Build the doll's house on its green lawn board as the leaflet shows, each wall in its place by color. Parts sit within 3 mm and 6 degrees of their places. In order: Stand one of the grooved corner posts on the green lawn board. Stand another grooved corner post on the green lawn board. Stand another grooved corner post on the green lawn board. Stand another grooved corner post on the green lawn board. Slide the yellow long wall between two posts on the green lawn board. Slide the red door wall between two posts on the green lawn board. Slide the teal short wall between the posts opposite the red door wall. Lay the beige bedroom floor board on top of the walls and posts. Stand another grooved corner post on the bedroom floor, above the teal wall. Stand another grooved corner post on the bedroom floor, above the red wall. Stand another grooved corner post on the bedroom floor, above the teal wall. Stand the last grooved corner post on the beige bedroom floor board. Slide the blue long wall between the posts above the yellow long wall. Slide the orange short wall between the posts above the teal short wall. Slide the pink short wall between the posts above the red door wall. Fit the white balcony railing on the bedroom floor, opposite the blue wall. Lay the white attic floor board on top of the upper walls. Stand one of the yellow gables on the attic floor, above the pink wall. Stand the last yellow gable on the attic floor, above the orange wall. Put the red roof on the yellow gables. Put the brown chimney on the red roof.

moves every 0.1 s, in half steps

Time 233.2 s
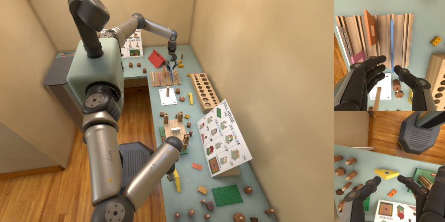C551 R502707321500600500459500591037t500471645i523602629m500526647r477601631e466612263 L513720565500600500600500507018t500519644i523484646m500484646r477484646e452612543

L505514562501486498500r500498500
L502510549502490501500t500500501
L499506535502494501500
L501502522501496498500
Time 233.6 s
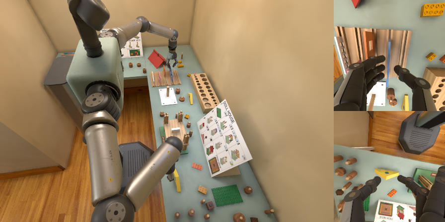C551 R502707321500600500459500591037t500471645i523602629m500526647r477601631e466612263 L514723576500600500599500515020t500520645i523482646m500482647r477482646e459615540

L499502511
hold
hold
hold
L498496499
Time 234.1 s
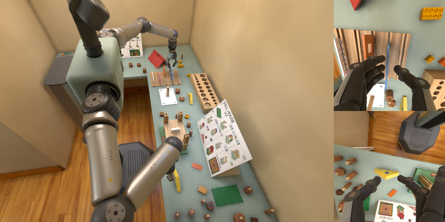C551 R502707321500600500459500591037t500471645i523602629m500526647r477601631e466612263 L515723578500600500599500516020t500520645i523482646m500482647r477482646e459616540

hold
L497496497
L497496497
hold
hold
